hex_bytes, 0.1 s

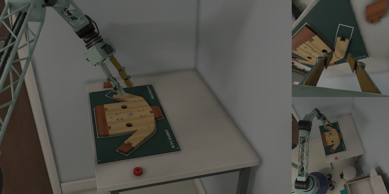R -131 831 1431, 52 81 -27, 45 0 89, 66. Base. Camera 903, -2 53 85, 100 3 0

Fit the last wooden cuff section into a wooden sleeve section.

80C8257917618326FE9FD800800800
